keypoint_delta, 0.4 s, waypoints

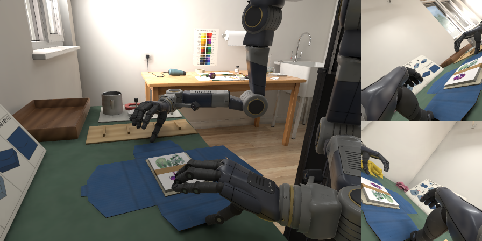R -93 267 649, -29 65 -70, -25 -76 -60, 73, tips 12 1 124, 21 89 126, 4 89 125, -13 90 122, -28 91 109. L 35 266 344, -71 65 29, 60 76 -25, 73, tips 12 -2 124, 21 -89 125, 4 -89 125, -13 -90 122, -28 -92 108. Base. Camera 317, 1 33 94, 100 -2 0

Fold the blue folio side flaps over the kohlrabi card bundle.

R505475489500496496502502502t505504500i500500500m500500500r500500500l500500500 L496475511491489505508510497t505497501i500499500m500499500r500500500l500500500 B500500500
